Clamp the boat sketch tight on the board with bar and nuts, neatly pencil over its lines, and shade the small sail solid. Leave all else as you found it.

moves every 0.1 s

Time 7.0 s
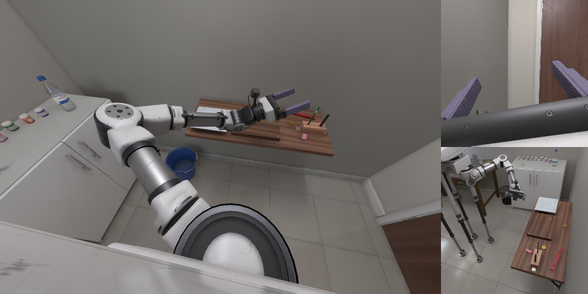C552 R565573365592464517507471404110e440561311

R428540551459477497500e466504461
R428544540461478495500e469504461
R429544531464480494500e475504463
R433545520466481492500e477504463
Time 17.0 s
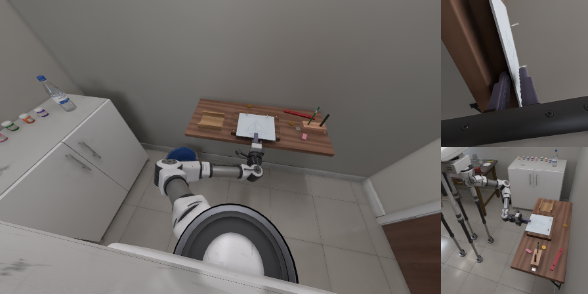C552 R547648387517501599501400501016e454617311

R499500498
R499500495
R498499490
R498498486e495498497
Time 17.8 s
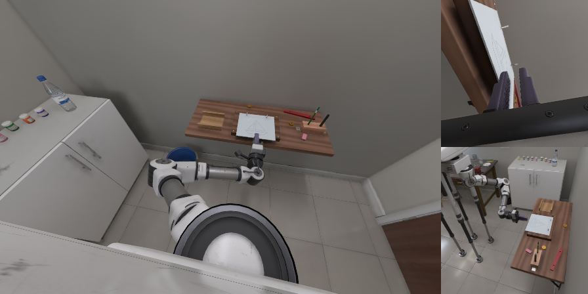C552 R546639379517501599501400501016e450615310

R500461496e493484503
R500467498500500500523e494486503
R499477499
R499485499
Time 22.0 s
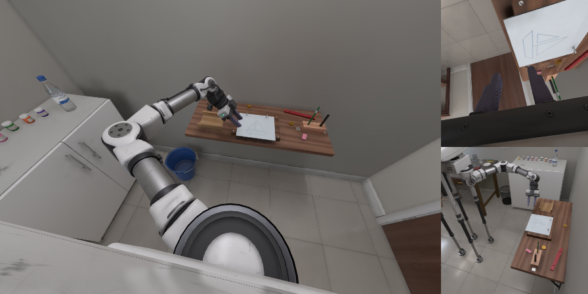C552 R523624384565575491518496598040e439575312

R489498497495499504500
R494499498497500502500
hold
hold
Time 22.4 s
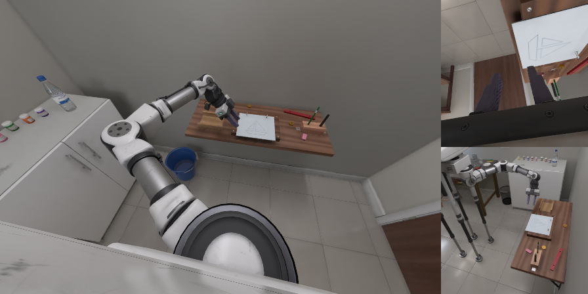C552 R521623384563577489517500598040e440574312

hold
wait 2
B503497500
B512492500
B525484501
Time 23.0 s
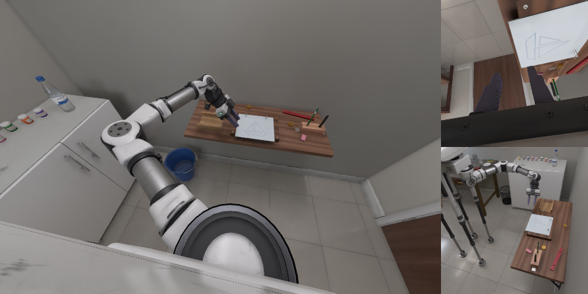C552 R521623384563577489517500598040e439574311

B537476501
B547470501
B552467501
B554466501
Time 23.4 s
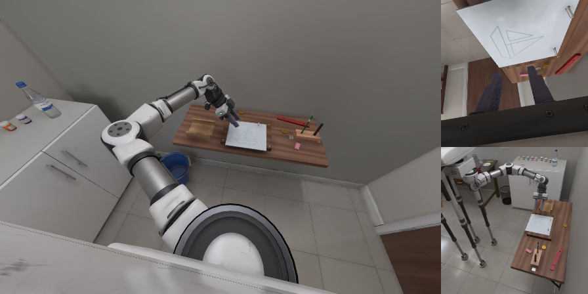C552 R521623384563577489517500598040e437574309

B552467501
B546470501
B537476501
B526484500
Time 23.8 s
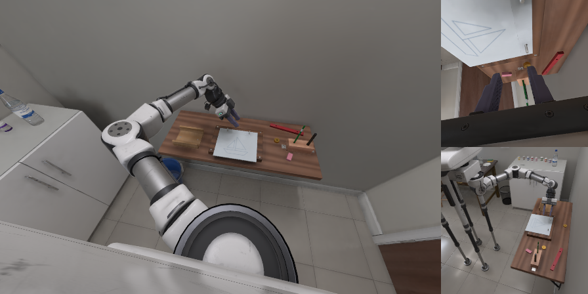C552 R521623384563577488518500598040e438574310

B513492500
hold
hold
hold
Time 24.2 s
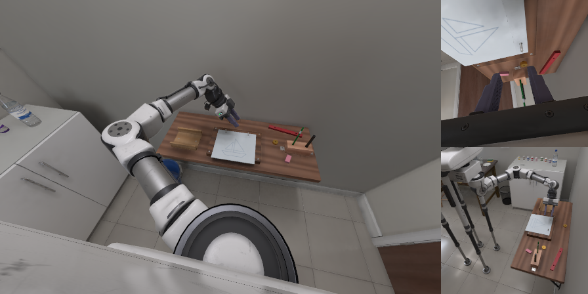C552 R521623384563577489517500598040e440574312

hold
hold
R500500500
hold
hold
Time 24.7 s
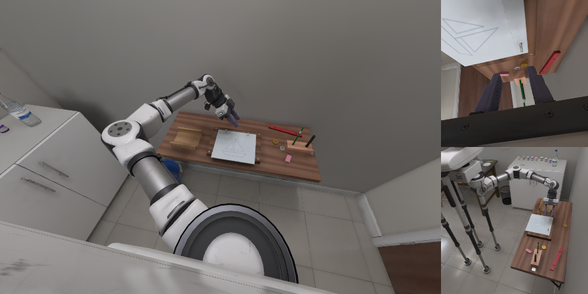C552 R521623384563577489517500598040e440574312

R507502501
R515504503
R528508506500500499500
R539511509
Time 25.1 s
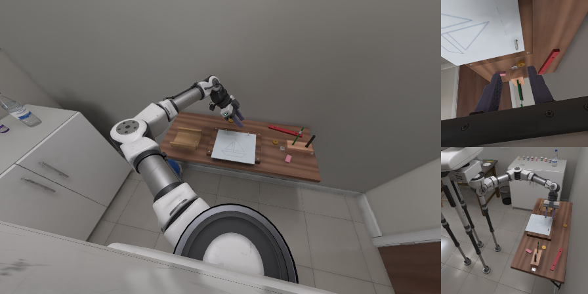C552 R529625386564576488518500598040e443575315

R547513511500500499500e527507522
R550513511500500499500e531504524
R551513511500499499500
R551513511500499498500
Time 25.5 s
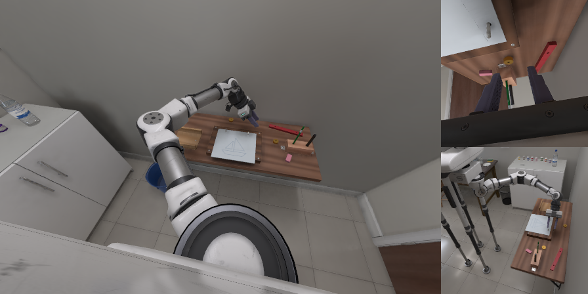C552 R549629390565575488517500599040e455576324

R550513511
R550514511e539508519
R550513511500499499500e541508517
R551513511500499498500e542507515
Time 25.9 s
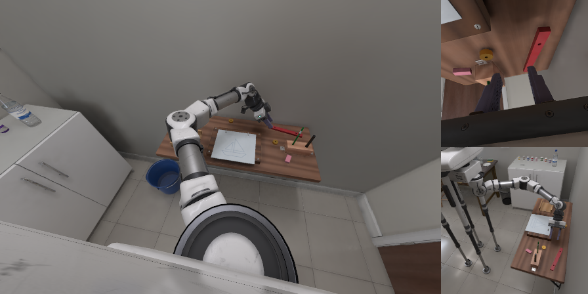C552 R569636395566574488517501599040e471583332

R550515511
R549514511501500499500
R545511510501500499500
R539510508
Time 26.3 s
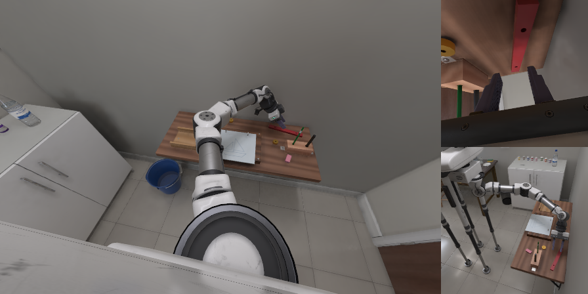C552 R589641399568573488517500599040e489586337

R528507506500499499500
R517504505
R507502503
hold
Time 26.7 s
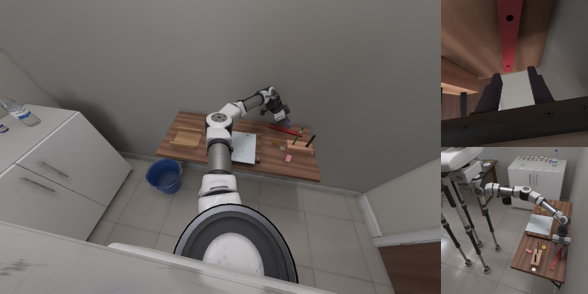C552 R595642401568572489516500599040e499588338

hold
hold
R499504500
R499508500500500500495
R499515499e501504499
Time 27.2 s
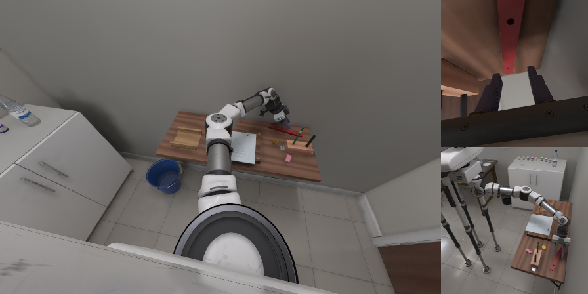C552 R595644401568572489516500599040e499589338

R500518499500500500494
R500519499
R500516500
R500511500
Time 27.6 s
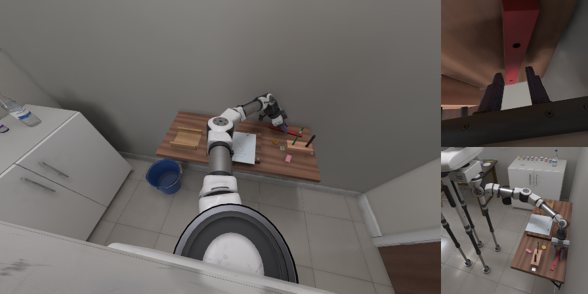C552 R595651401568572489516500599034e500593337

R500506500
R500503500
hold
hold
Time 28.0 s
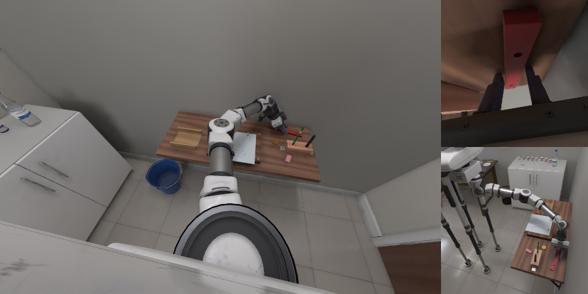C552 R595653401568572489516500599034e500594337

R500500499500500500466
hold
hold
hold
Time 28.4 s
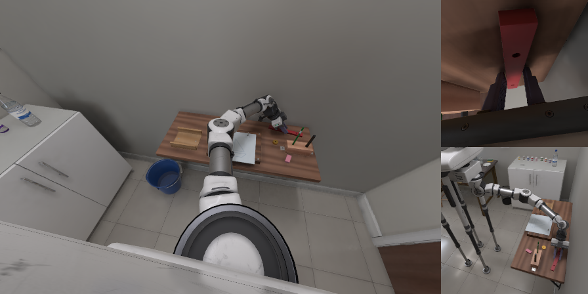C552 R595653401568572489516500599021e500594337

hold
hold
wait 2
R500496500
R500491500
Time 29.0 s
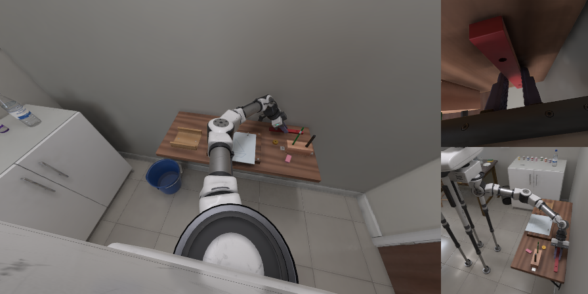C552 R595652400568572489516500599021e500593337

R500481500
R499474500
R497470500
R493472500e490483502
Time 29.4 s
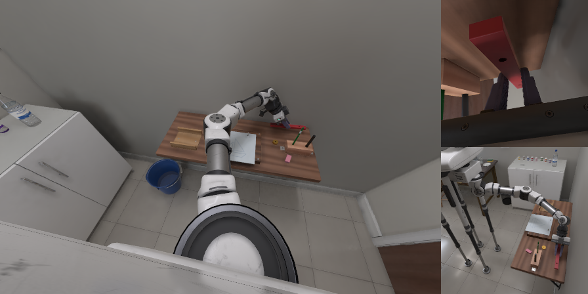C552 R594642400568572489516500599021e497589338

R486477498e483484501
R478484497
R469492497500501499500
R464497496
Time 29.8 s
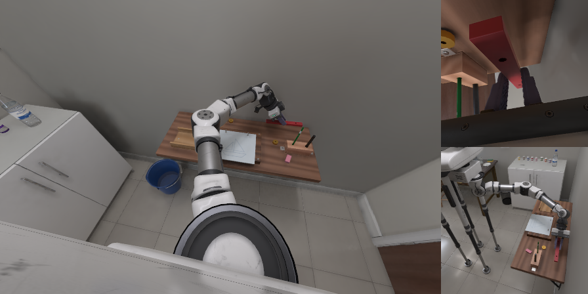C552 R584636399568572489517499599021e488584337

R460500495
R460500495e467498492
R459500496e468496491
R459500496
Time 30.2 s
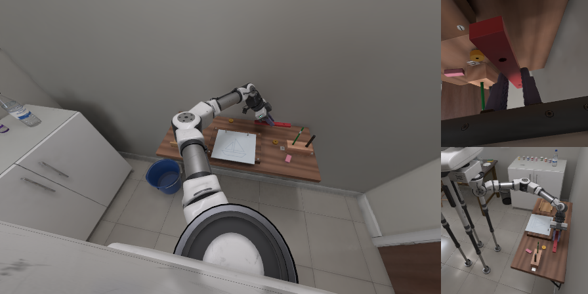C552 R568636397569572489517499599021e474584333

R459500496
R460499496
R460500495499501500500
R460500495e475500486
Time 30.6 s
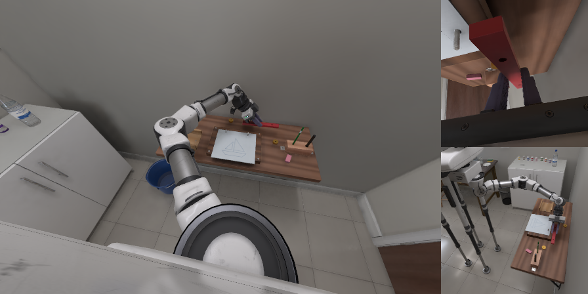C552 R551636395569572488517500598021e462585328

R459500496e476498486
R459500496e477498486
R460501495e478500486
R461501495
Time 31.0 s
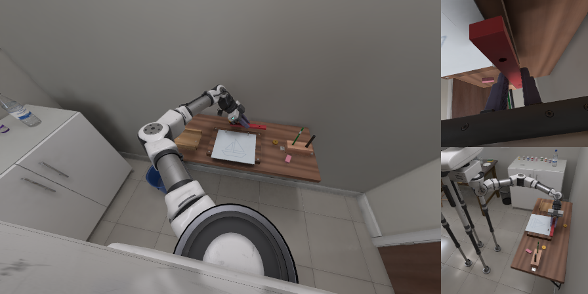C552 R535637393568572488518500598021e453585322

R464500496
R470499497500501500500
R479500498
R487500499
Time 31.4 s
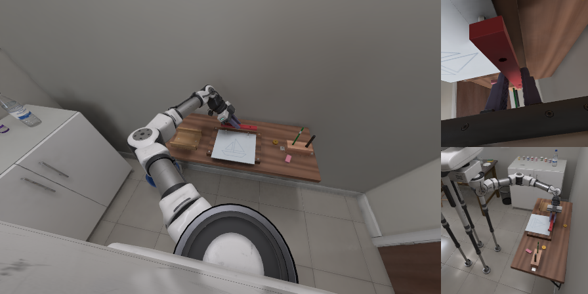C552 R524637392568572487518500598021e447586318

R494500500
R498500500
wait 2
R500500499
R500501498
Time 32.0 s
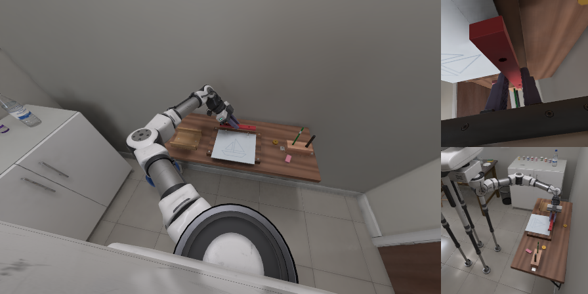C552 R523637392568572487518500598021e446586317

R499501497
R499502495
R499503493
R499504493
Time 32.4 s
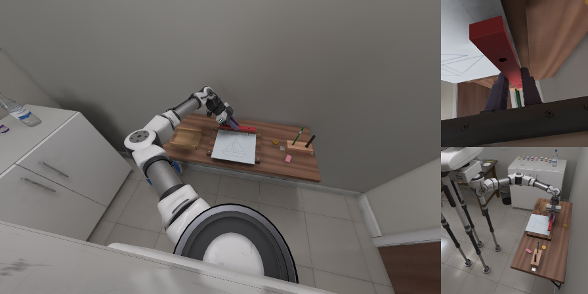C552 R522637390568572487518500598021e445586316

R499505495e497498498
R499506496e498498499
R500506497e498500498
R500507498e500504500
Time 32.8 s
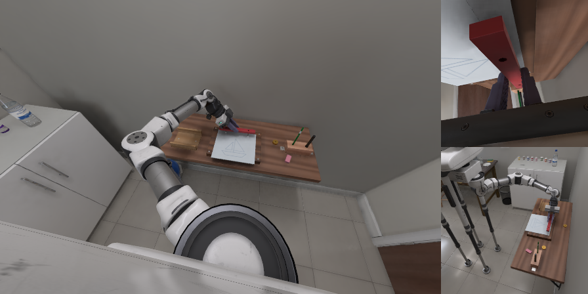C552 R522640388568572487518500598021e443586315

R500508500
R500511500
R500515500500500500500
R500512499
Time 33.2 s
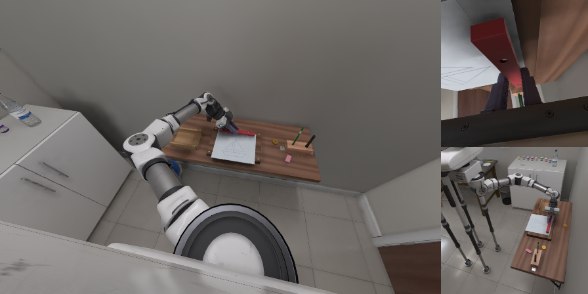C552 R522644388568572487518500598021e444589314

R500508499
R500505499
R500503500
hold
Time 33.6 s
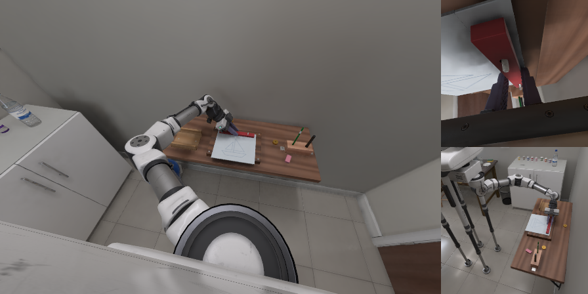C552 R522646388569572488518500598021e444590314

hold
R500501499500500501517
hold
hold
hold
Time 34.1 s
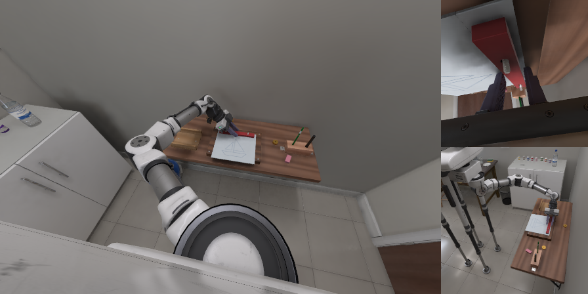C552 R522646388568572487518500598036e444590314

hold
R500499501
hold
R500497500
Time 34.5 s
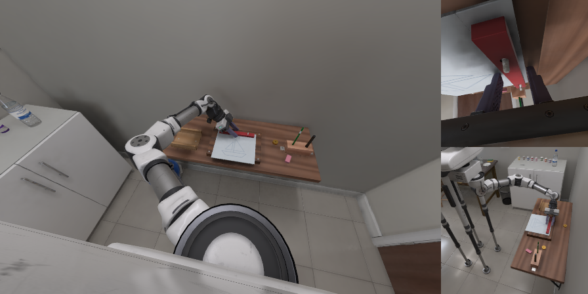C552 R522646388568572488518500598038e444590315

R500494500
R500488500
R500485501501501500500
R499485503503502502500
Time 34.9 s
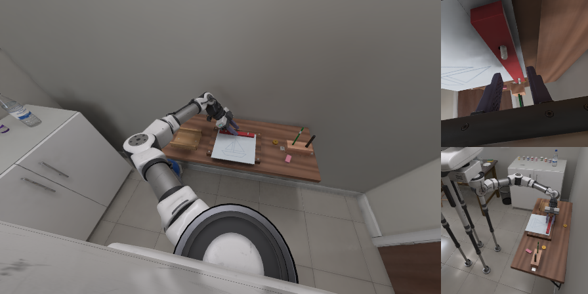C552 R522642388568572488519499598038e444588314

R499489506505504503500
R499494509508507505500
R498498512511510506500
R497501513512512507500e510489510
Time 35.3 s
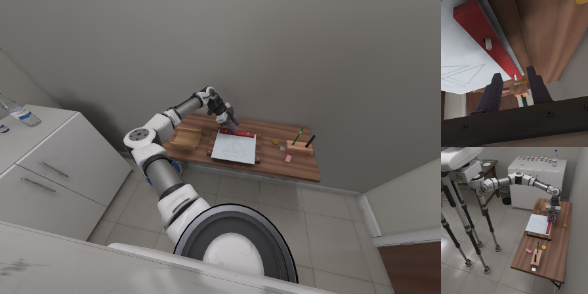C552 R521639391562578490528491596038e445584317

R497503514513512507503e510489510
R497503514513512508500
R497503514512513508500
R497503514511514509500
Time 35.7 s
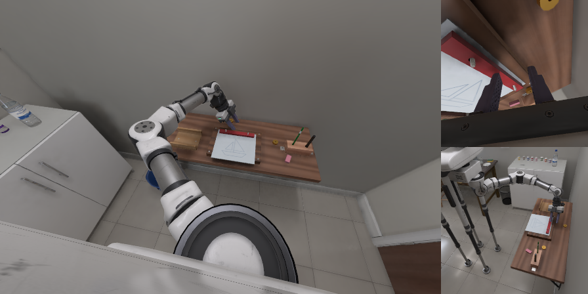C552 R520640397552585494546479586041e450580320

R497504514511514509500
R497503514511513509500
R498503514510514509500
R497502515510514509500
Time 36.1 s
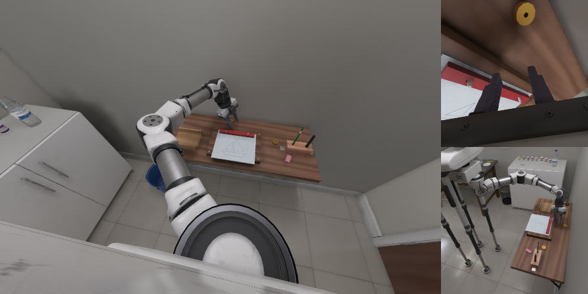C552 R519641403540592498565474572041e455578324

R498502515509515509500
R496502515509514510500e514491508
R497503514508515510503e516490509
R497502514508515510500
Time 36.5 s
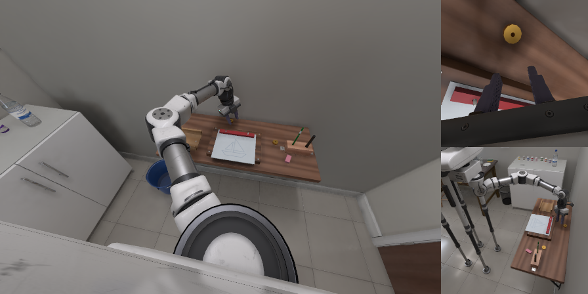C552 R518642409527596502581476553041e461575328

R497502514507515510500
R497502514507515510500
R497502514506515510500
R497501514506516511500
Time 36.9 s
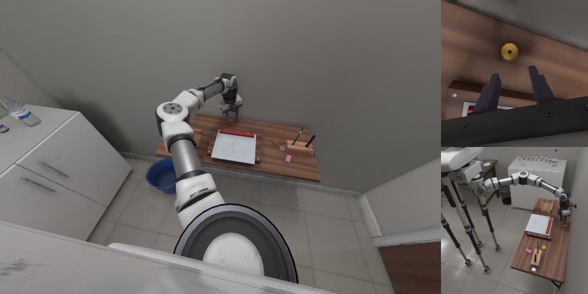C552 R516643414514599507593484532044e467573331

R497502514505515511500
R497502513504514510500
R497501511503511508500
R498500508502508506500
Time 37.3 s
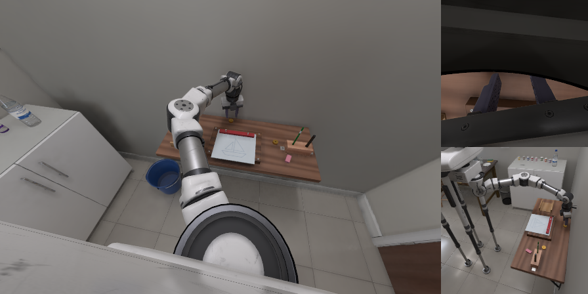C552 R515643420502599511599497513044e473572333

R499501505501505504500
R500501502501503502500
hold
hold
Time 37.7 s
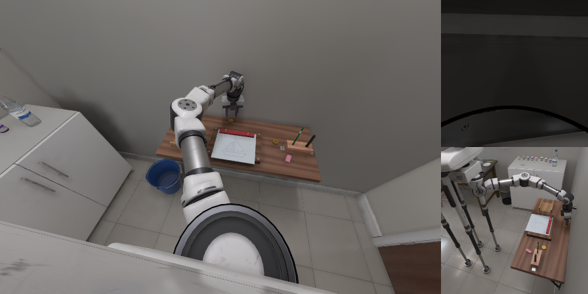C552 R515643421499599512600500508044e475572334

hold
R500503500500498500500
R500508500500496500497e503499501
R500515499500493500500e503504502
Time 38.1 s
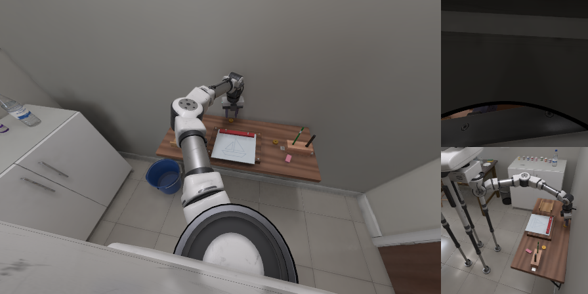C552 R515645421498599512599500511044e475572334

R500519499500491500500e503508501
R500519499500492500500
R500518499
R501510501
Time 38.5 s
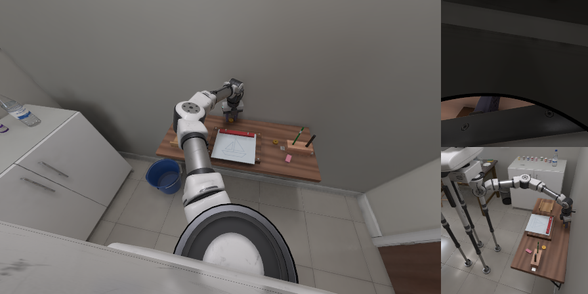C552 R515653420497599512598500520041e476576334

R500507500500500500500
R500503500
hold
hold
R500500500500500500460
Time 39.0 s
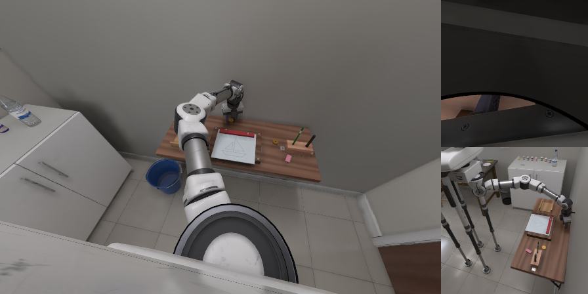C552 R515654421497599512598500520041e477577335

hold
hold
hold
hold
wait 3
